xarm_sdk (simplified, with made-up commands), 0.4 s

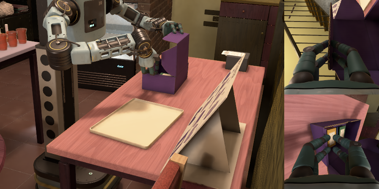R 452 -109 880, 0 68 -73, -1 73 68, 5, tips 19 -10 131, 19 11 131, -19 11 131, -19 -10 131. L 510 58 1007, 65 -76 1, 0 -1 -100, 0, tips 19 4 130, 19 -9 132, -19 -6 130, -19 7 130. Base. Camera 923 -1469 1366, -33 86 -39, 93 37 3
right.set_servo_cartesian([451.6, -108.7, 879.6, 137.1, 0.2, -179.6])
right.set_gripper_position(35)
right.move_thumb(18.6, -10.2, 131.0)
right.move_index(18.6, 10.6, 131.1)
right.move_middle(-18.6, 10.7, 130.8)
right.move_ring(-18.6, -10.3, 131.0)
left.set_servo_cartesian([509.7, 57.7, 1007.3, -89.2, -0.3, -139.8])
left.set_gripper_position(0)
left.move_thumb(19.1, 3.6, 129.8)
left.move_index(18.6, -9.0, 131.6)
left.move_middle(-18.6, -6.2, 130.1)
left.move_ring(-18.6, 6.8, 130.5)
base.move(0.0, 0.0, 0.0)

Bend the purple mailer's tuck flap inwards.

right.set_servo_cartesian([452.3, -108.3, 872.3, 137.2, 0.0, -179.6])
right.set_gripper_position(143)
right.move_thumb(18.4, -24.7, 134.8)
right.move_index(18.6, 10.8, 131.6)
right.move_middle(-18.6, 11.5, 131.0)
right.move_ring(-18.6, -24.8, 134.9)
left.set_servo_cartesian([514.0, 57.7, 983.1, -68.2, 23.6, -134.8])
left.set_gripper_position(1)
left.move_thumb(18.9, -14.2, 119.6)
left.move_index(18.6, 24.0, 108.6)
left.move_middle(-18.6, 19.9, 113.1)
left.move_ring(-18.6, -22.0, 111.6)
